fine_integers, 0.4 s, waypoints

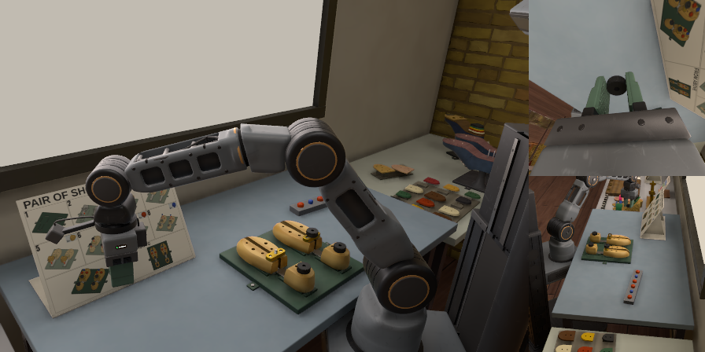R 585 63 112, 1 0 -100, 48 -88 0, 28. Base. Camera 306 690 600, 3 -92 -40, -100 -6 5
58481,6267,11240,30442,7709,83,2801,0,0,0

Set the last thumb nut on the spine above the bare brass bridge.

49554,472,11206,26758,16469,-32,1806,35,0,3
